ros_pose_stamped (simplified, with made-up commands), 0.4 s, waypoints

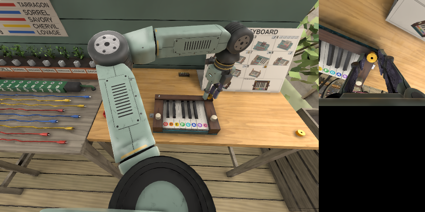R 636 -209 81, 0 0 -100, 40 -92 0, 33. Base. Camera 231 3 496, 62 2 -78, 4 -100 0
pose: {position: {x: 0.6355, y: -0.2090, z: 0.0813}, orientation: {x: 0.979, y: 0.206, z: 0.000, w: 0.001}}
gripper: {position: 0.0331}
base: {forward: 0.0000, left: 0.0000, turn_left: 0.000}

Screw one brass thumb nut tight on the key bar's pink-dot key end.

pose: {position: {x: 0.6356, y: -0.2084, z: 0.0810}, orientation: {x: 0.838, y: 0.546, z: 0.000, w: 0.001}}
gripper: {position: 0.0002}
base: {forward: 0.0000, left: -0.0002, turn_left: 0.000}
